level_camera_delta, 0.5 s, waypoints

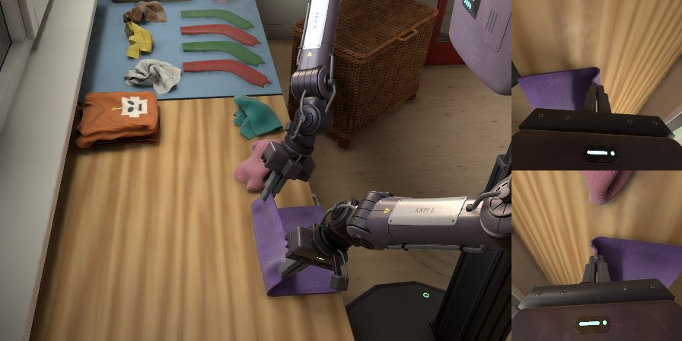R 51 887 955, -44 87 -23, 87 48 12, 3. L 87 876 731, -49 85 20, -87 -47 -12, 3. Base. Camera 1717, 2 65 76, 100 -3 0

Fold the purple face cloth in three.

R517527501497500521502 L518531502496500522498 B500500500
